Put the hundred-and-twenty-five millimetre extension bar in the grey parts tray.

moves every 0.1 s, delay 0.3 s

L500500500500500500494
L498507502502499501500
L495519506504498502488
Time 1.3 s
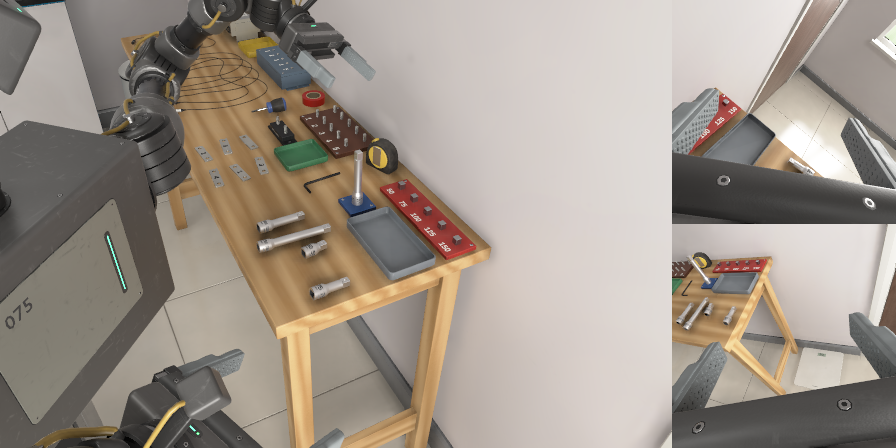C540 R493609321555546570577506436110e440605220 L511606474567536435440475424110e414621518

L493532510507497502500
L492542512509496503489
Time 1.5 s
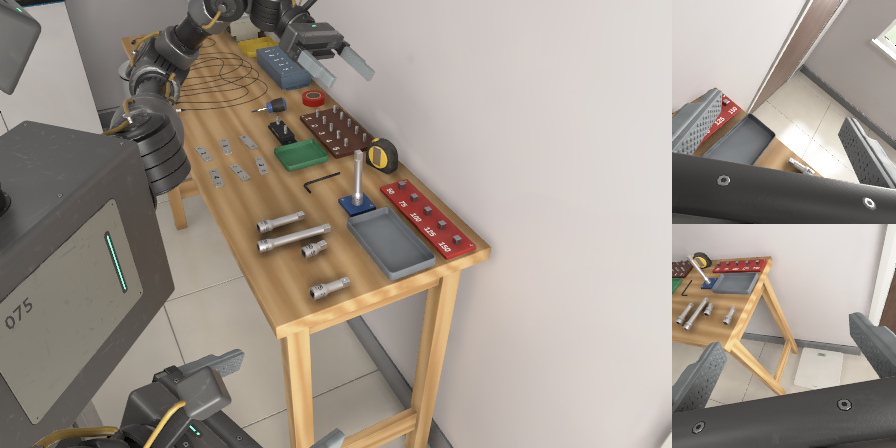C540 R493609321555546570577506436110e440605220 L511606474567536435440475424104e414621518

L492548513510495504500e480507493
L493549513511494505488e484507494
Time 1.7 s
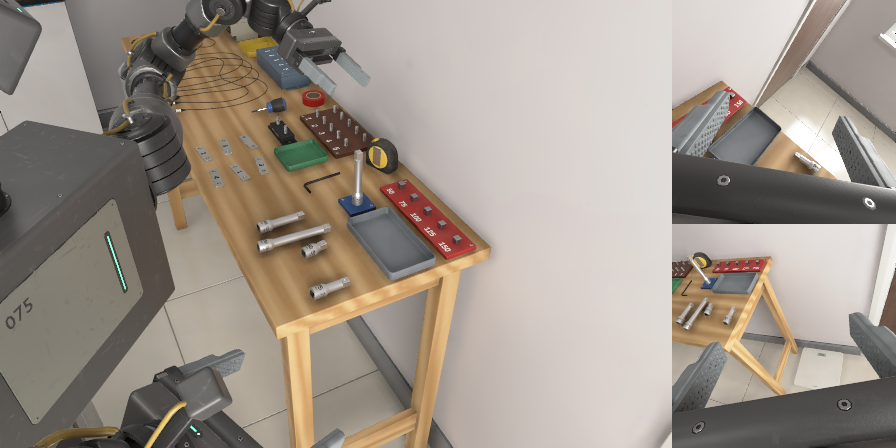C540 R493610321555546570577506436110e440605220 L510611476568540438442477422093e412621517

L495550512511494505500
L496551511511495505490
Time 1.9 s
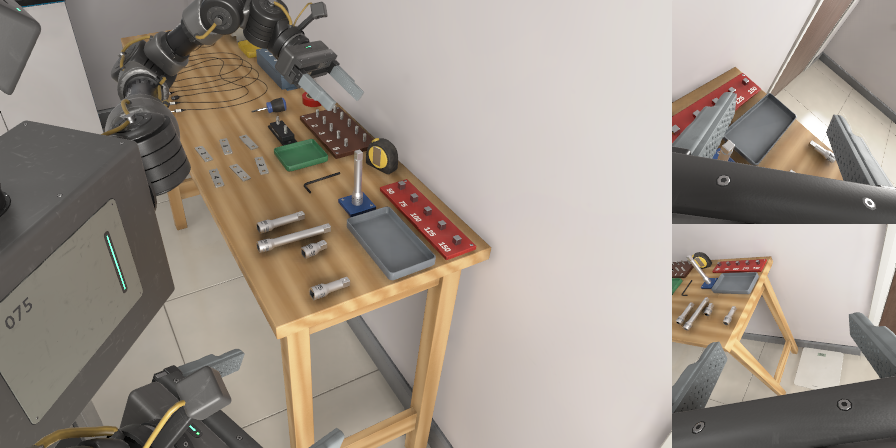C540 R493609321555546570577506436110e440605220 L508620478568545443445481419082e407622516

L498549510511495505500
L499546508511495504495
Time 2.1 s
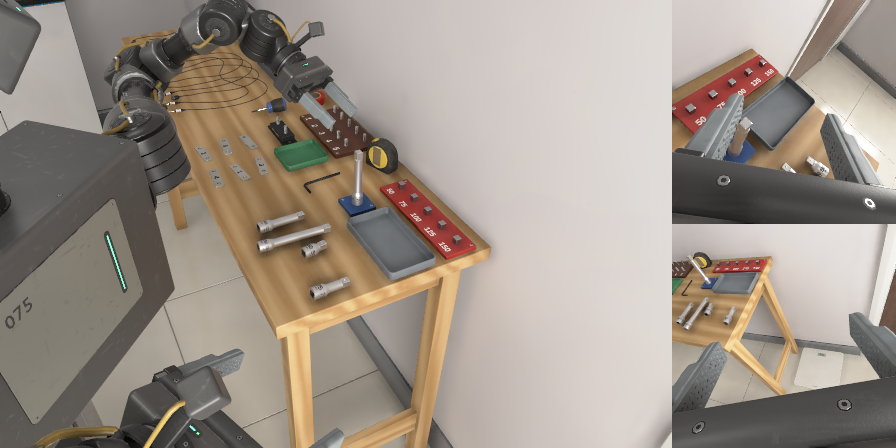C540 R493610321555546570577506436110e440605220 L507631481569552450449486415070e404624515

L500538506509495504500e500506499
L501529504507496503500e503506500
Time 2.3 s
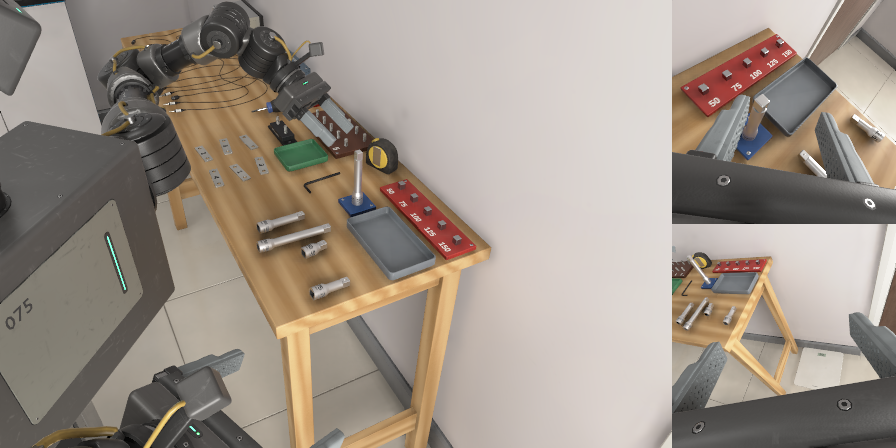C540 R493609321555546570577506436110e440605220 L507641483569558456452491413060e401625514

L501518503505498502500e502505500
Le501501500
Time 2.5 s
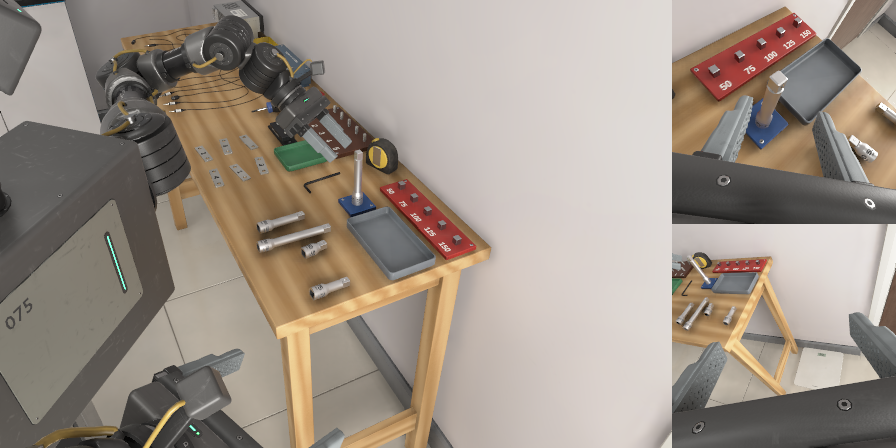C540 R493609321555546570577506436110e440605220 L507651485569562463455496411055e400626513

L500502500
hold
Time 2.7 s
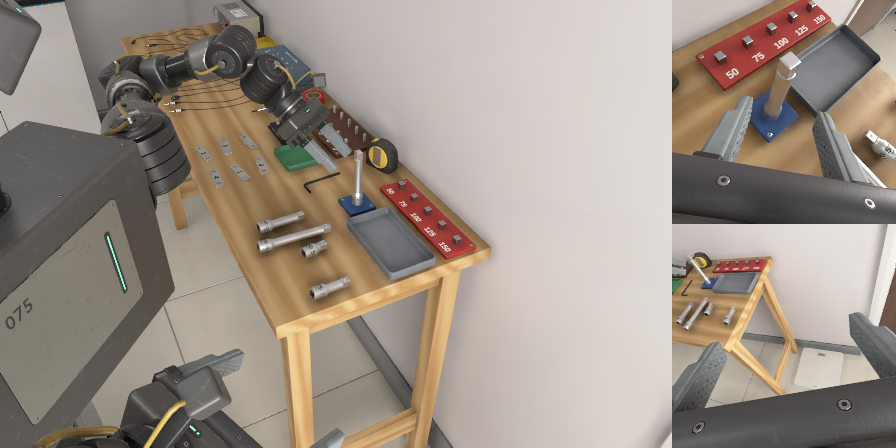C540 R493609321555546570577506436110e440605220 L507656485568565468458499409055e400627513

hold
L506504499500500500493
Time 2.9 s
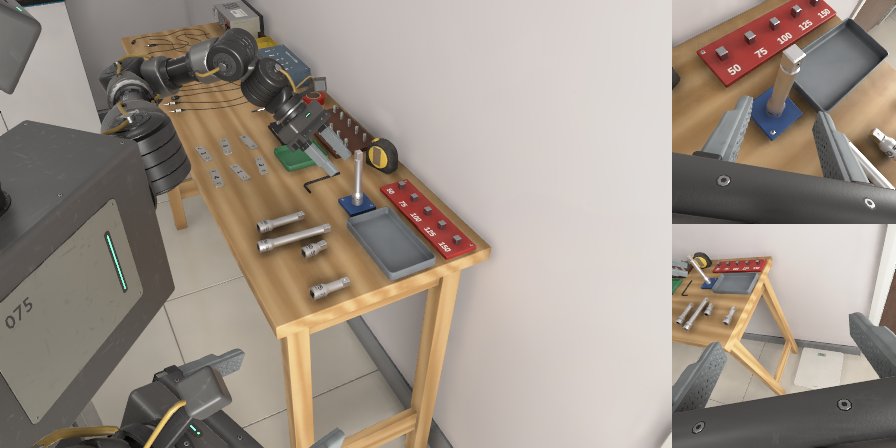C540 R493609321555546570577506436110e440605220 L507657486568566468458500409055e401628513

L511509497500500500481
L516514495
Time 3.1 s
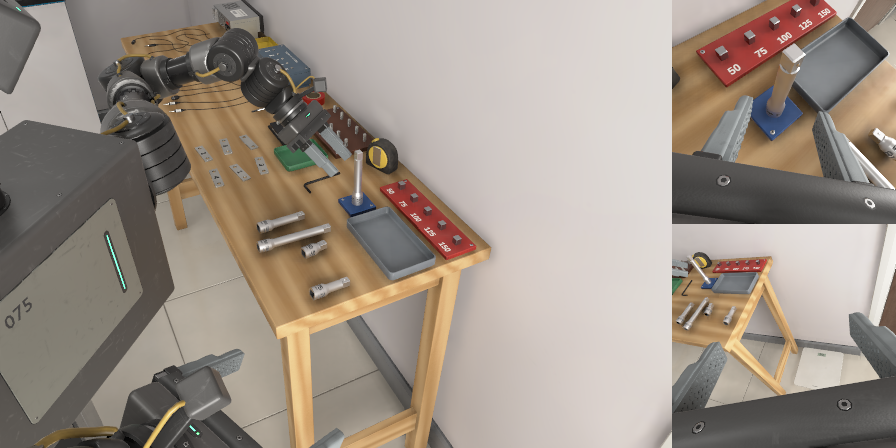C540 R493610321555546570577506436110e440605220 L507657485568566468458500409055e401628513

L519516494500500500480
L516513494
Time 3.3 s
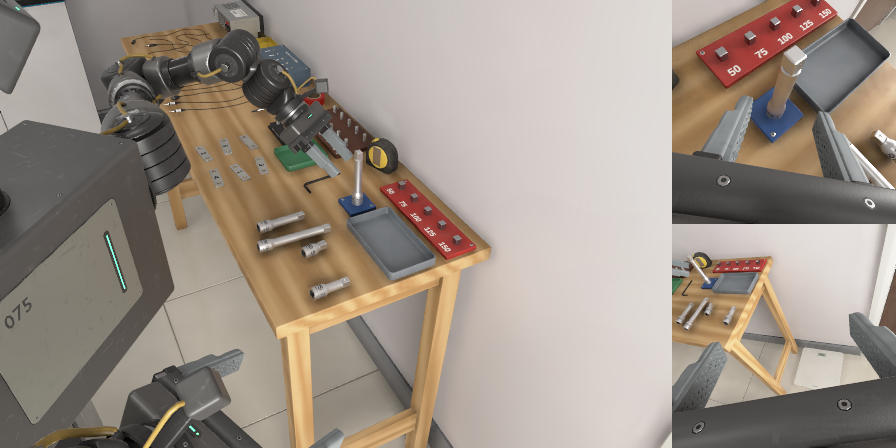C540 R493609321555546570577506436110e440605220 L509658485568566468458500409055e401628513

L511510496
L505505498
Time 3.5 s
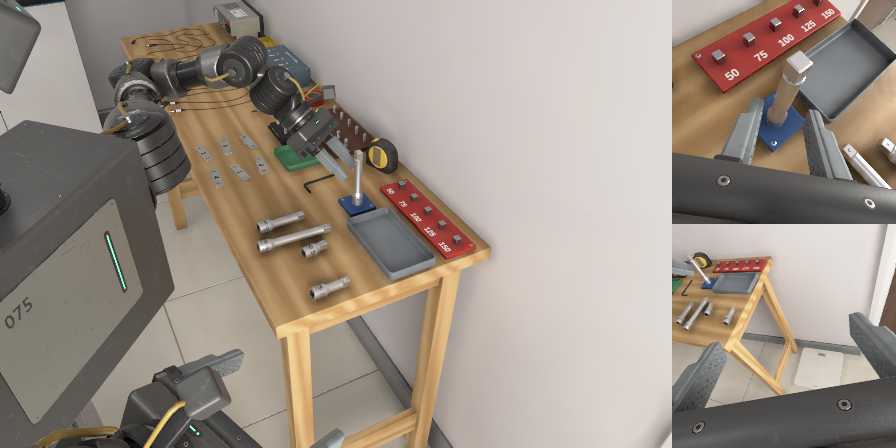C540 R493609321555546570577506436110e440605220 L512661484568566468458500409031e405629514

hold
hold
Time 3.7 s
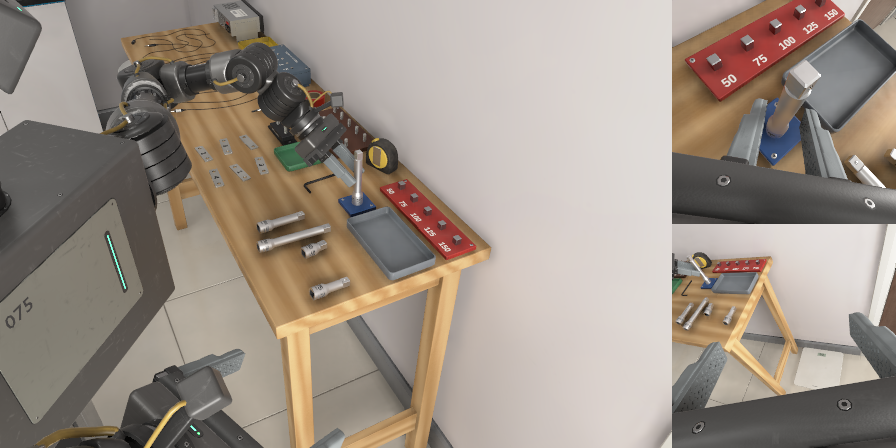C540 R493610321555546570577506436110e440605220 L515664483568566468458500409031e408630515

L500500500500500500469
hold
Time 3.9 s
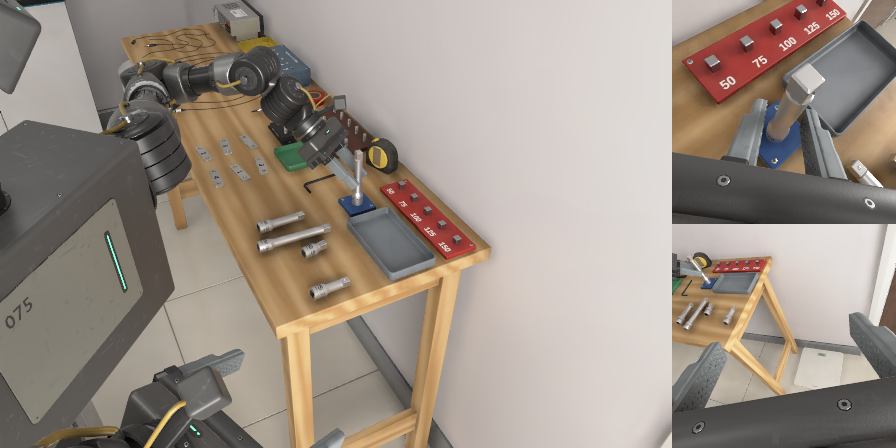C540 R493609321555546570577506436110e440605220 L516665483568566468458500409031e409630516

hold
hold
hold
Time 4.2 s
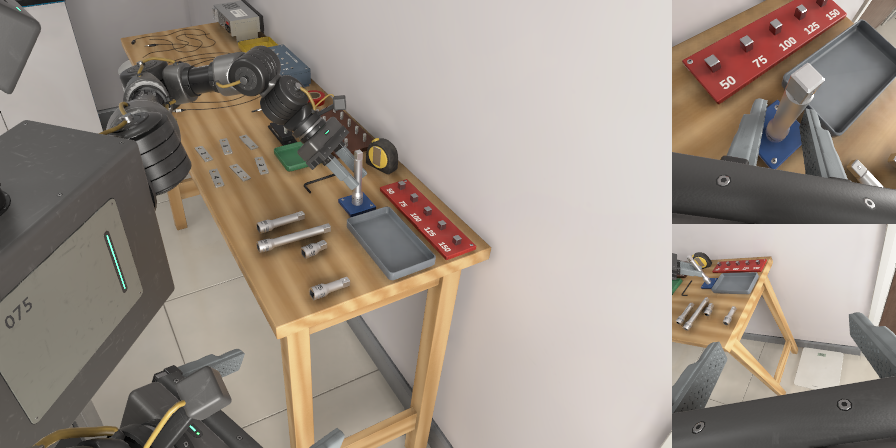C540 R493609321555546570577506436110e440605220 L516665483568566468458500409026e409630515

hold
L500497500
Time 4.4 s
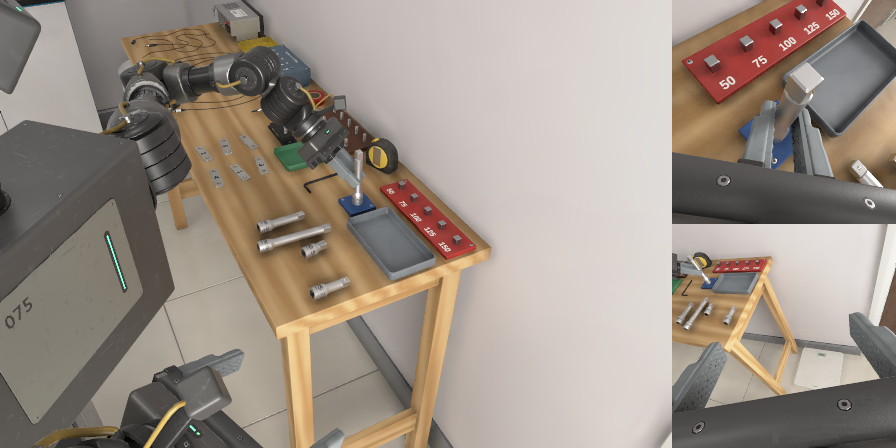C540 R493609321555546570577506436110e440605220 L516665483568566468458500409016e409630516

L500494500
L500490500
L500486500
L500481500e504495502
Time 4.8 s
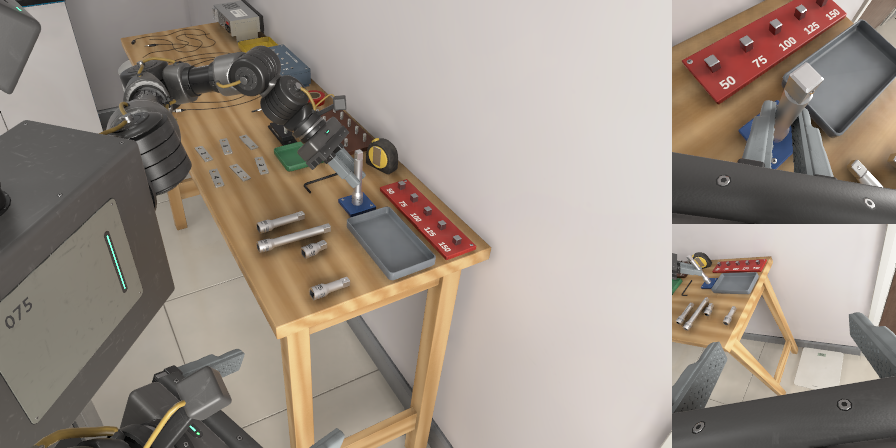C540 R493610321555546570577506436110e440605220 L516665483568566468458500409016e410630516

L500481500
L500488500
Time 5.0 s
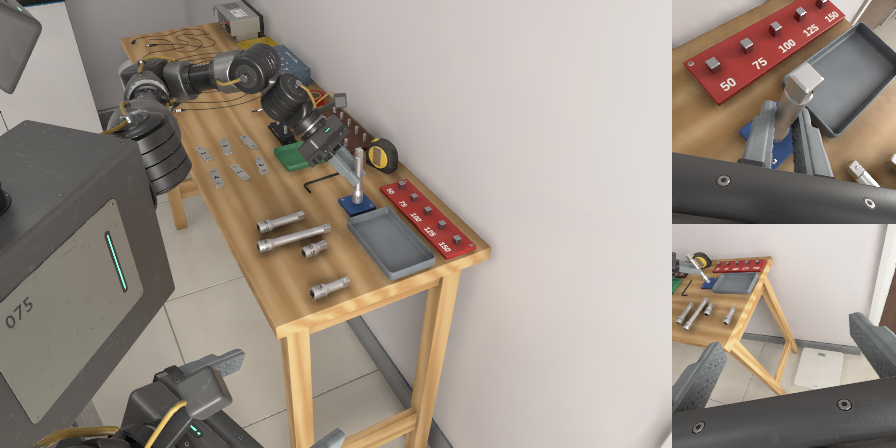C540 R493610321555546570577506436110e440605220 L516663483568566468458500409016e410629516

L499494500
hold
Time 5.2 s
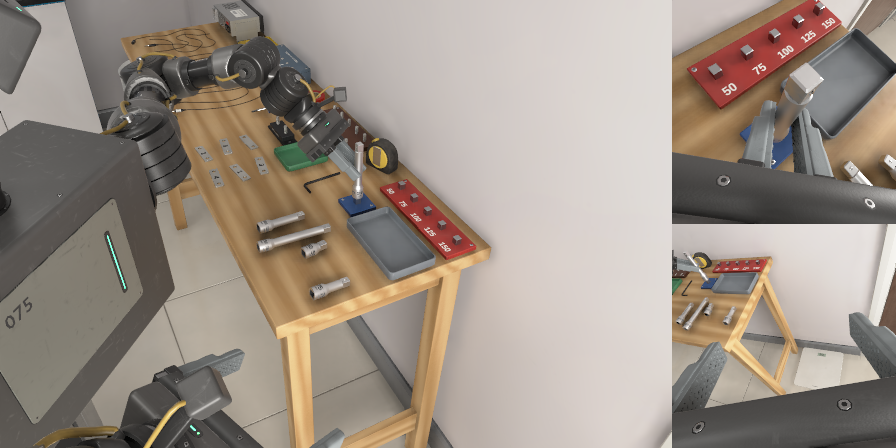C540 R493609321555546570577506436110e440605220 L516659483568566468458500409016e410628516

hold
hold
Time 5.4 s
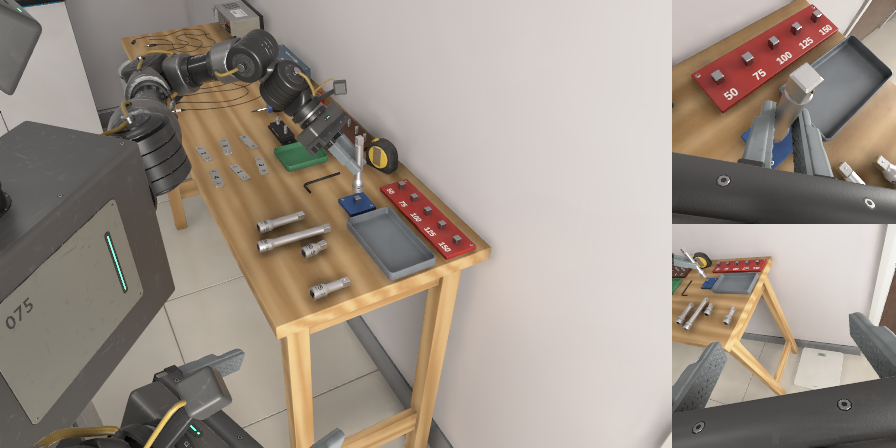C540 R493609321555546570577506436110e440605220 L516657483568566468458500409016e411627517

L501498498496497501500
L502496495492494504500
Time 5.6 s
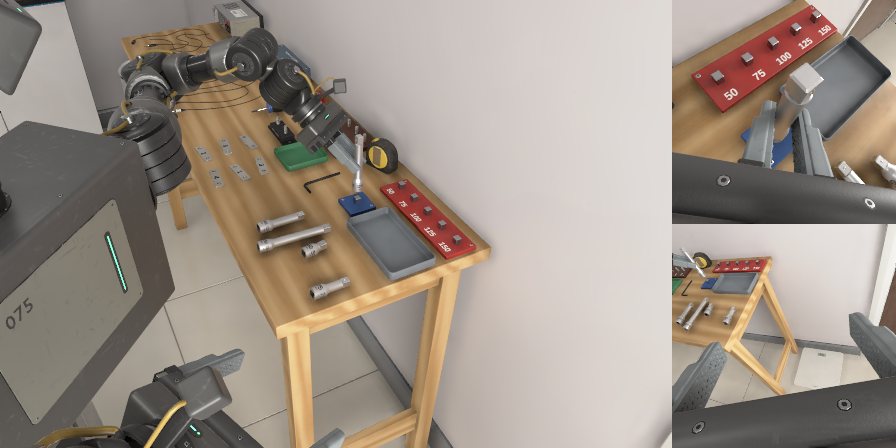C540 R493609321555546570577506436110e440605220 L516656483568566468458500409016e411627517

L503495493489492506500
L503495492487491507500
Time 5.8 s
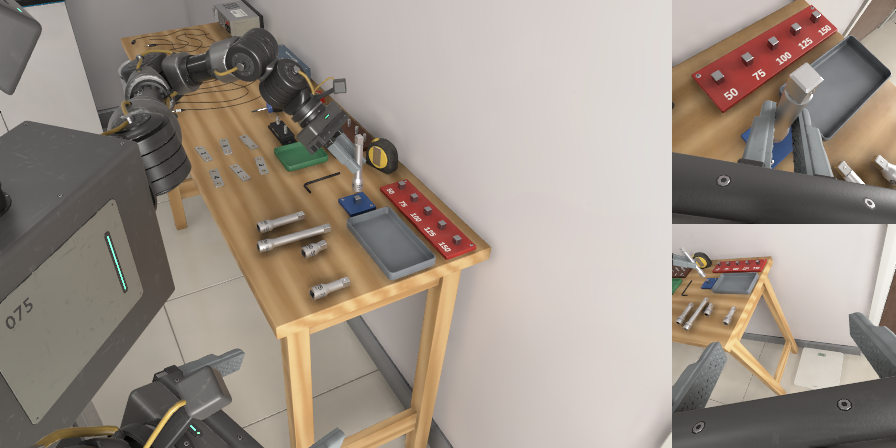C540 R493609321555546570577506436110e440605220 L516656483568566468458499409016e411627517

L503496491486491508500
L503496491485490509500
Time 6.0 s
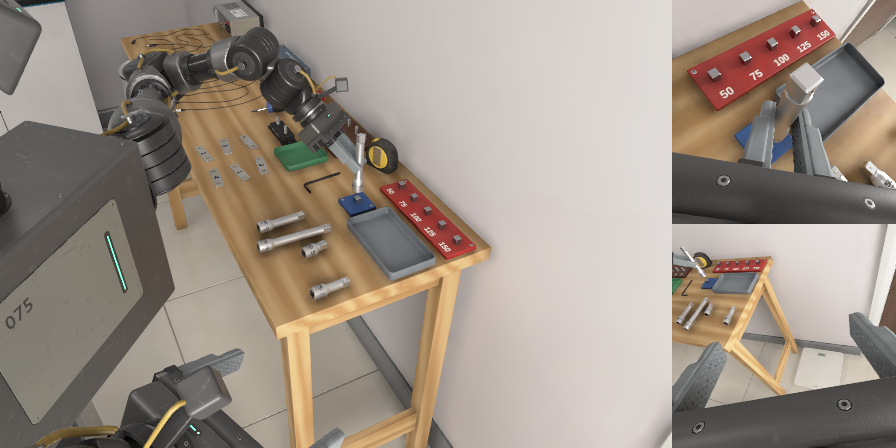C540 R493609321555546570577506436110e440605220 L517655482567566467463492407016e412626517

L503497492486490509500e510501502
L503498492486490509500
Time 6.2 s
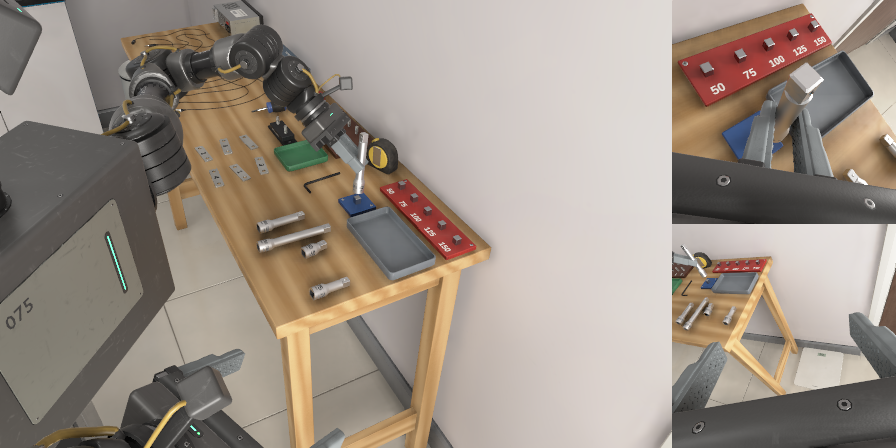C540 R493610321555546570577506436110e440605220 L517655480566567465470481407016e413625517

L503498491486490509500
L503499491486490509500
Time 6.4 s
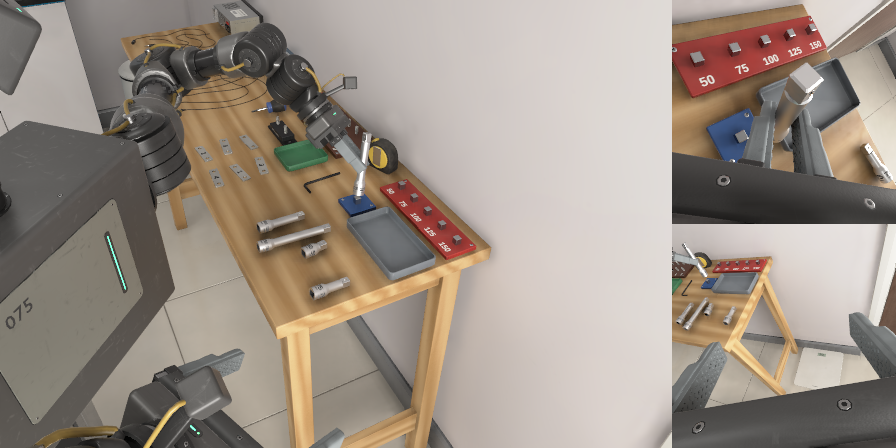C540 R493609321555546570577506436110e440605220 L518654478564567463479469407016e416624518

L503500491487490510500
L503501492487489510500
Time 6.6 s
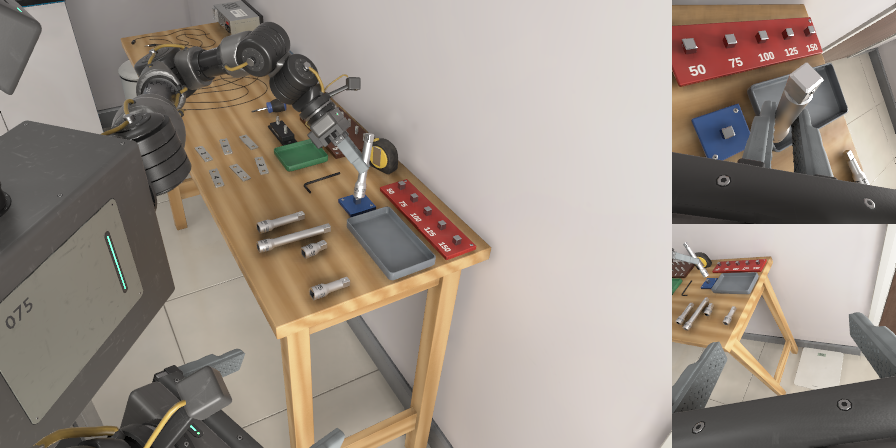C540 R493609321555546570577506436110e440605220 L519654476562567460488458410016e418624518

L503501492487489510500
L503502492487489510500
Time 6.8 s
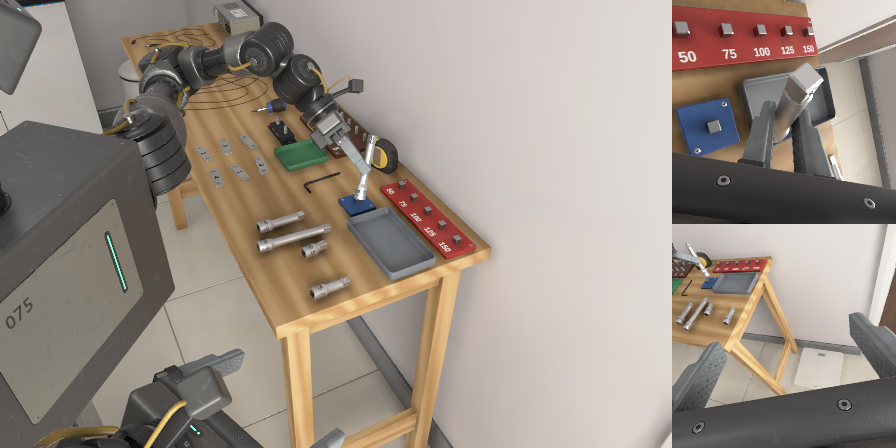C540 R493610321555546570577506436110e440605220 L519654474561568458497449414016e420624519

L503502492487490511500
L504503491488490511500e511501501
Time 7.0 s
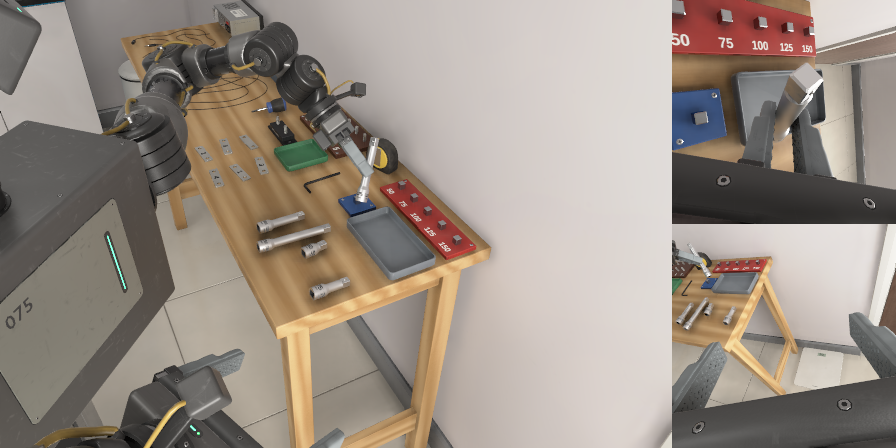C540 R493610321555546570577506436110e440605220 L520654473559568457508442419016e422623519

L504503491488490511500
L504504492488489511500
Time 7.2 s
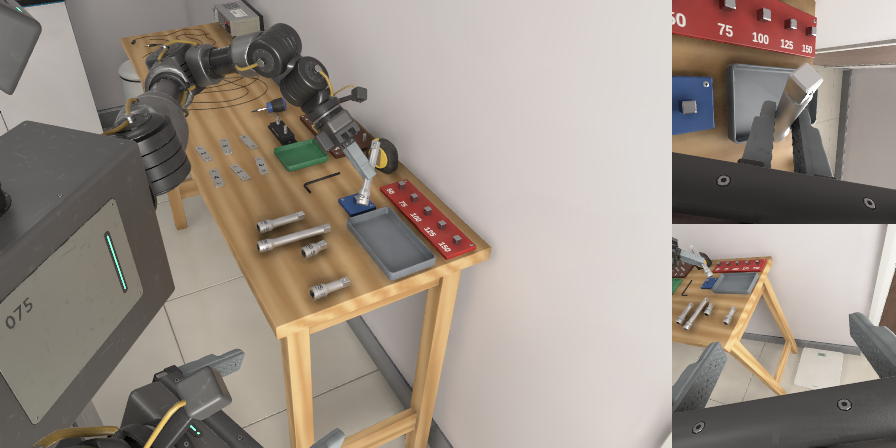C540 R493609321555546570577506436110e440605220 L521655471557568455519435426016e423623519

L503504492488489511500
L503505492489489511500
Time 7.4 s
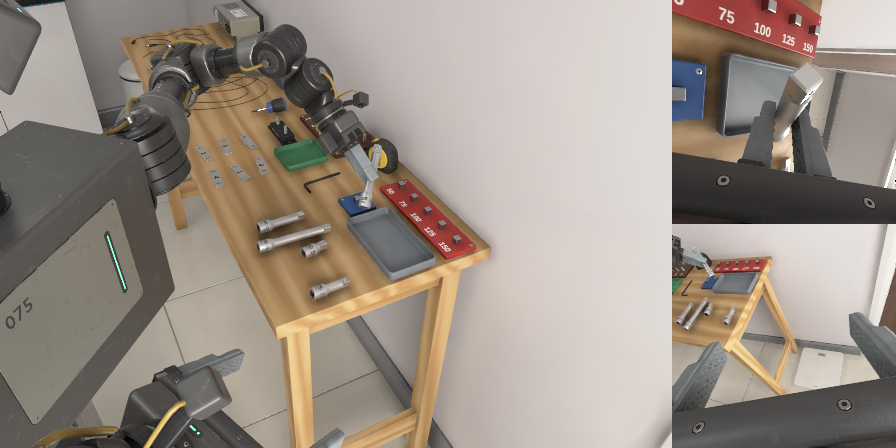C540 R493610321555546570577506436110e440605220 L522656469555569453529431434016e426622520

L503505492489490512500
L503506492489489512500
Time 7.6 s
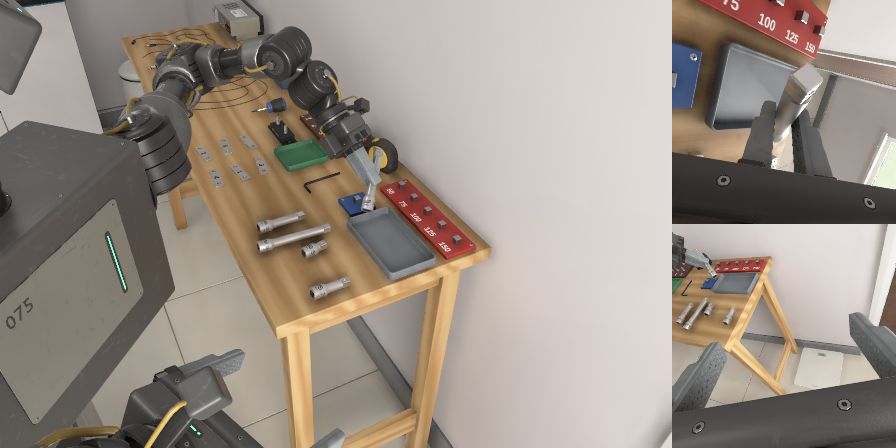C540 R493610321555546570577506436110e440605220 L523657468553569451540429443016e428622520

L503507492489489512500
L503507491489489512500
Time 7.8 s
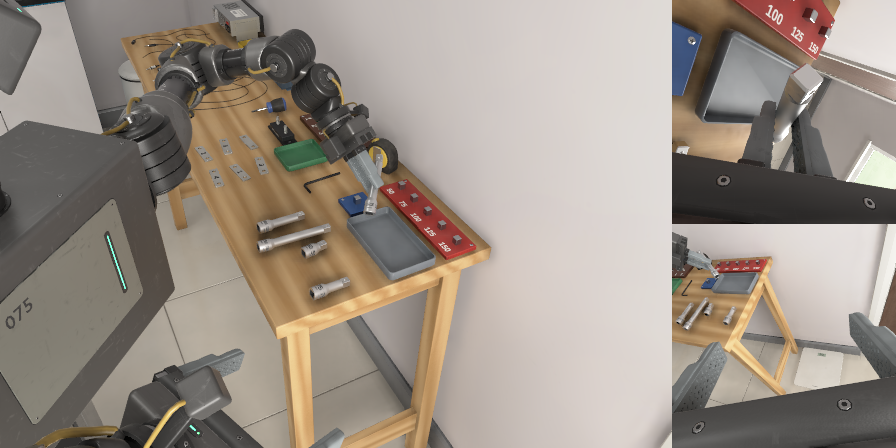C540 R493609321555546570577506436110e440605220 L523658466551569449550428452016e430622520

L504506492490489513500e513501500
L504507492490489513500
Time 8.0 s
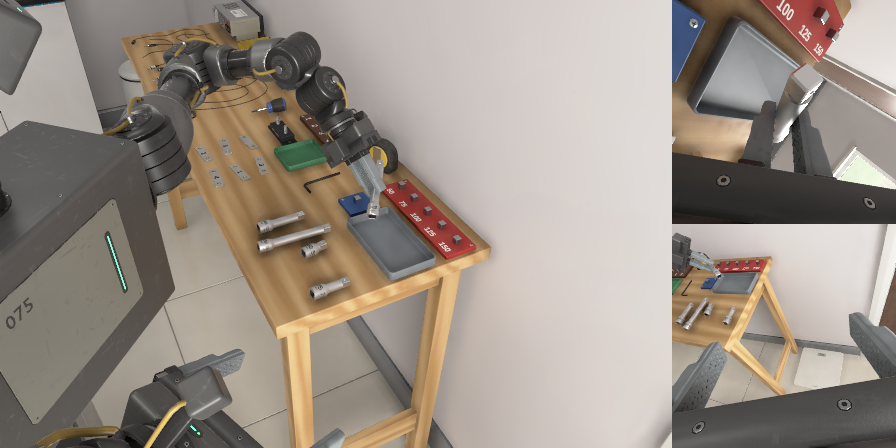C540 R493610321555546570577506436110e440605220 L524659464549570448560430462016e432621520

L504507492490489513500
L503507492491489513500
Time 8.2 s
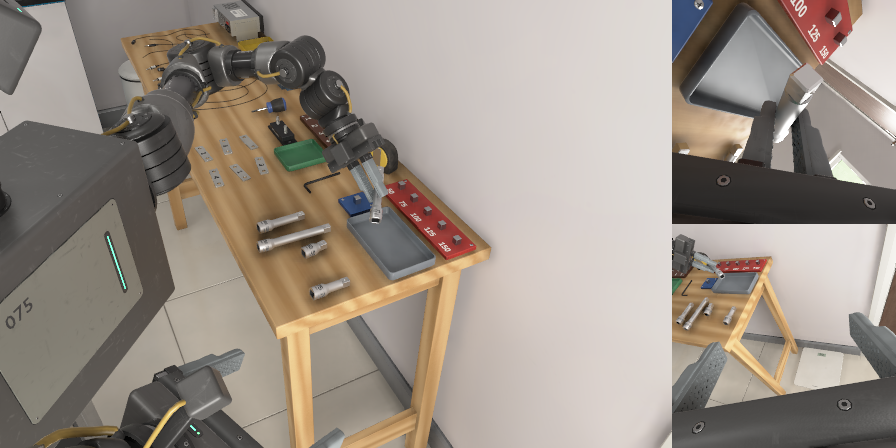C540 R493609321555546570577506436110e440605220 L525661462547570446569433473016e434621520

L503507492491489513500
L504507492491489513500
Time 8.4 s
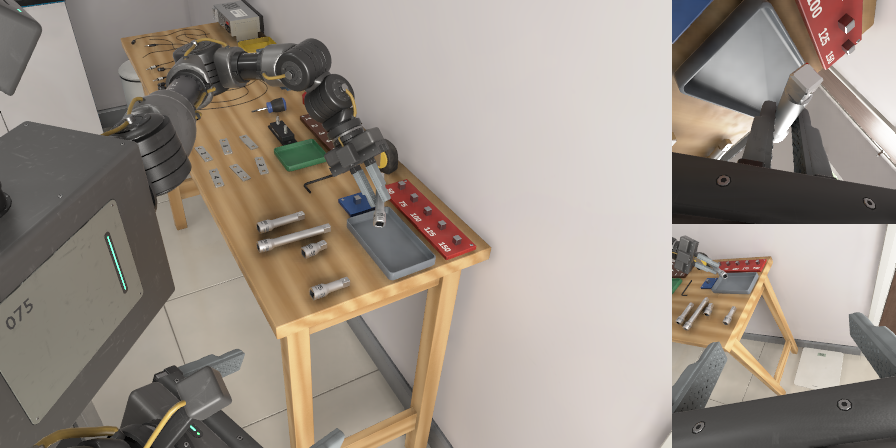C540 R493610321555546570577506436110e440605220 L526663461544571445577439484016e436621520

L504507492491489513500
L504507492492489514500
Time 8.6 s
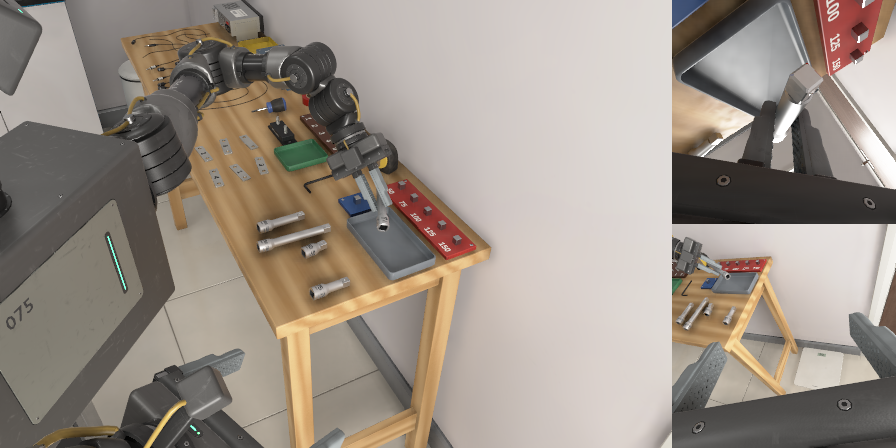C540 R493609321555546570577506436110e440605220 L526664459542571444584446494016e439621520

L504507493492489514500
L503507492492489514500
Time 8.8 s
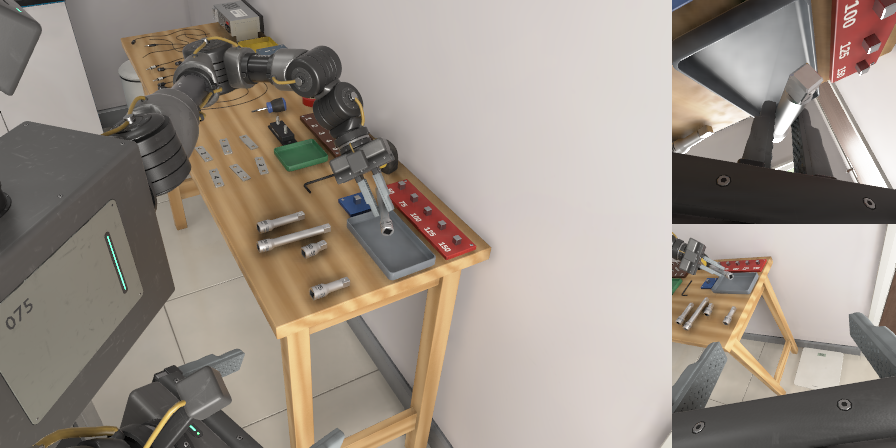C540 R493609321555546570577506436110e440605220 L527666457540571442589454504016e441620520

L503506492492489513500
L504505492493488514500
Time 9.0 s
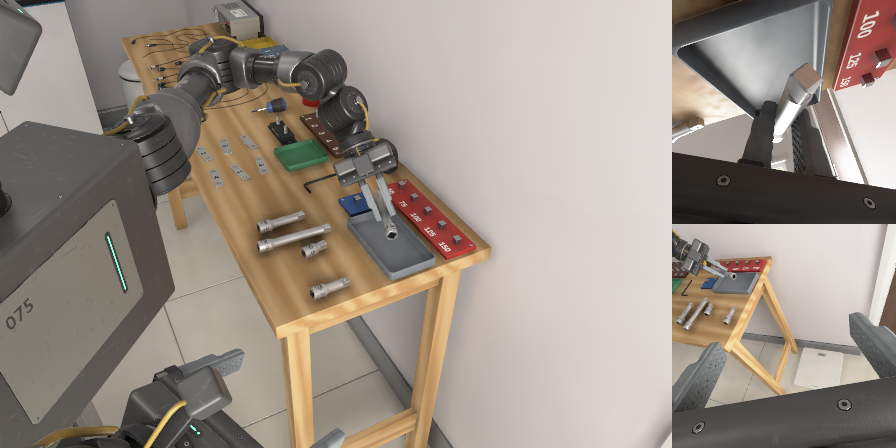C540 R493609321555546570577506436110e440605220 L528668456537572441592464514016e444620520

L504504493494489513500
L503504493494490512500
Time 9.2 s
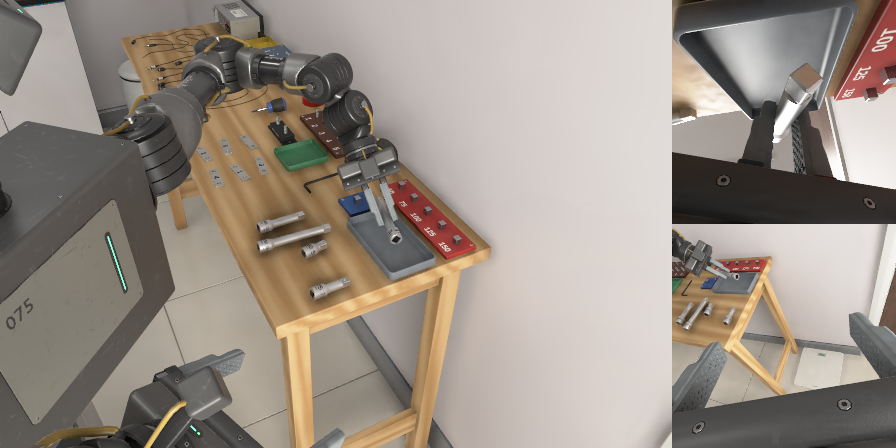C540 R493610321555546570577506436110e440605220 L529669454535572440594474523016e446619520

L502504495495492510500
L501504497497494507500
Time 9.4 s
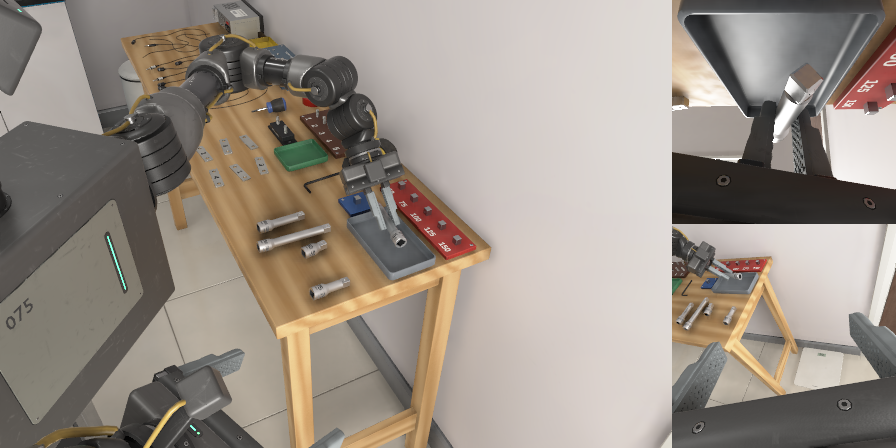C540 R493609321555546570577506436110e440605220 L530670453532573439593485532016e449618519

L501502498498497504500
hold
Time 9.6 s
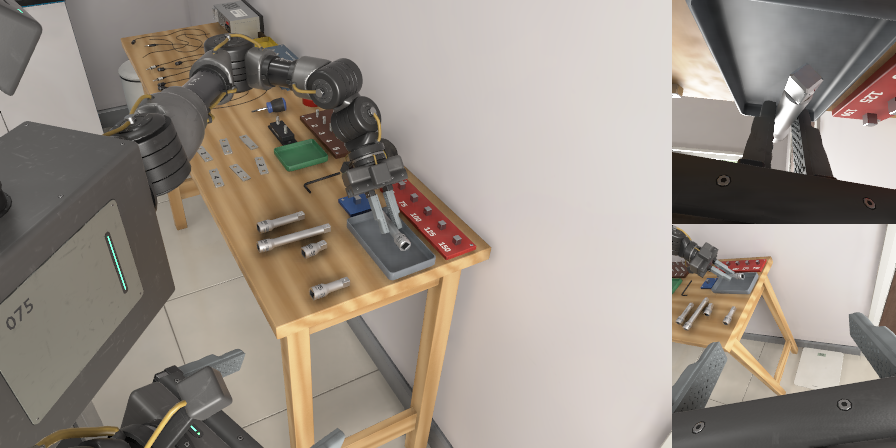C540 R493610321555546570577506436110e440605220 L531671451531573438592494539016e451618519

hold
hold
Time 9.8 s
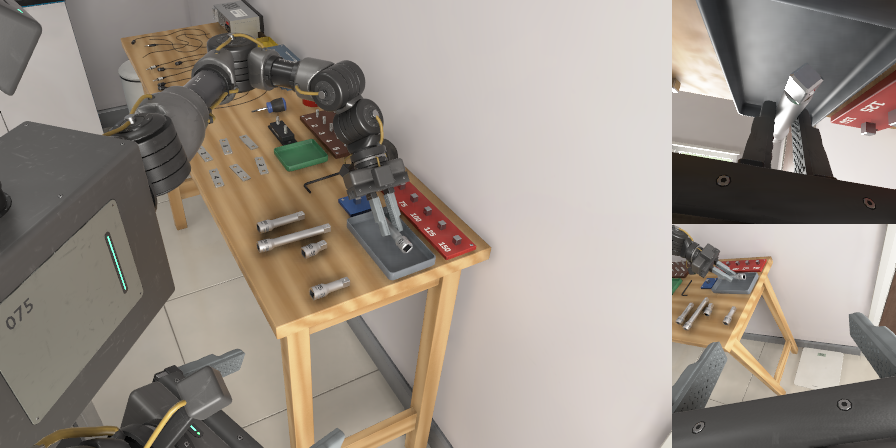C540 R493609321555546570577506436110e440605220 L531672451530573438591499542016e453617519

hold
hold
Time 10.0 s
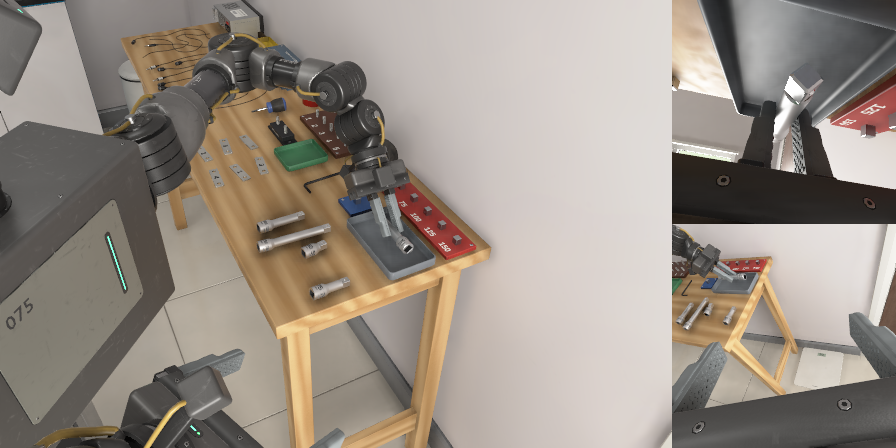C540 R493609321555546570577506436110e440605220 L531672451529573438590500543016e453617519

L500501500
L499504500
L499505500
L499505500
L500505500
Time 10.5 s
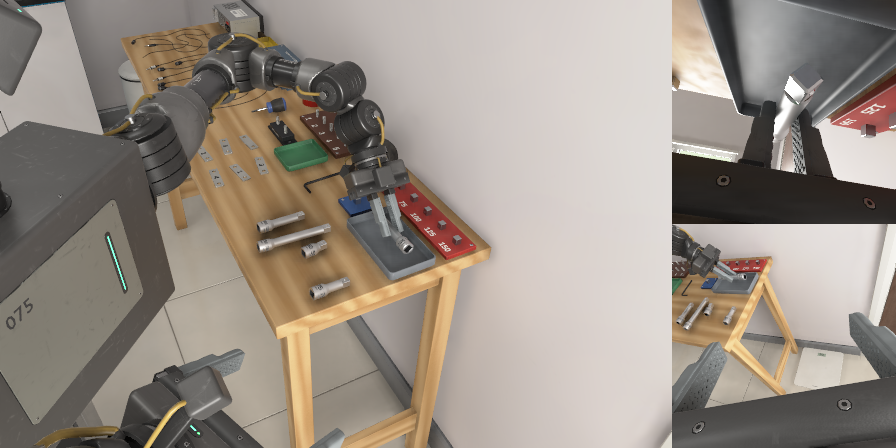C540 R493609321555546570577506436110e440605220 L531673451529573438590500543016e453617519

L500505500
L500505500
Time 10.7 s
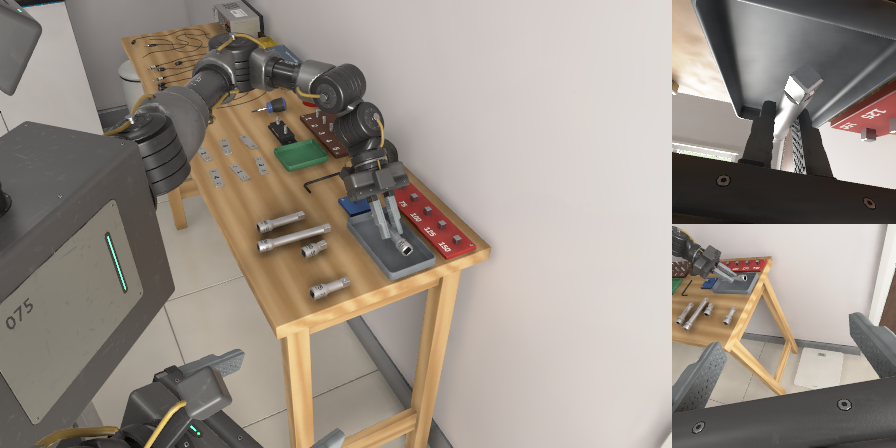C540 R493610321555546570577506436110e440605220 L531674450529573438590500543016e453617519

L500505500
L500505500
